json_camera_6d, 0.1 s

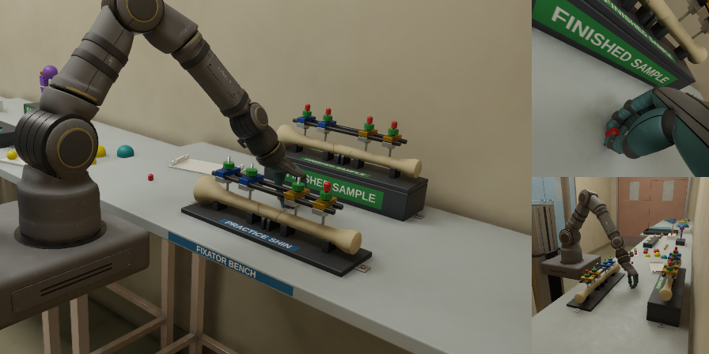R 49 58 1169, -8 95 31, 96 -1 28, 5, tips 12 31 104, 21 48 105, 5 49 105. Base. Camera 423, 7 -95 -31
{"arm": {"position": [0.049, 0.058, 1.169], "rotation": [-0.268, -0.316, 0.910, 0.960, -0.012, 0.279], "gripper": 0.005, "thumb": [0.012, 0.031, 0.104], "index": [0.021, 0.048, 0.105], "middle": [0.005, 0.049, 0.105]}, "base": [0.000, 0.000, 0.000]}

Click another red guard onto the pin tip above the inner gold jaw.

{"arm": {"position": [0.050, 0.043, 1.163], "rotation": [-0.277, -0.315, 0.908, 0.958, -0.015, 0.287], "gripper": 0.000, "thumb": [0.014, 0.042, 0.101], "index": [0.019, 0.042, 0.104], "middle": [0.005, 0.045, 0.103]}, "base": [0.000, 0.000, 0.000]}
